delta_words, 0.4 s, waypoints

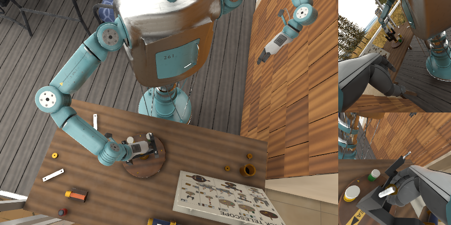R -106 979 169, -1 100 0, 95 1 30, 30, tips 15 24 124, 24 69 125, 6 69 125. L 455 814 569, 0 100 0, 72 0 70, 33, tips 15 -14 124, 15 -80 125, 6 -44 74. Base. Camera 1122, 2 94 34, 100 -2 0

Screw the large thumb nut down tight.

R right 0 cw 40 close 15t502516496i499492498m500492498 L right 0 open 1t500500500i500500500m500500500 B500500500
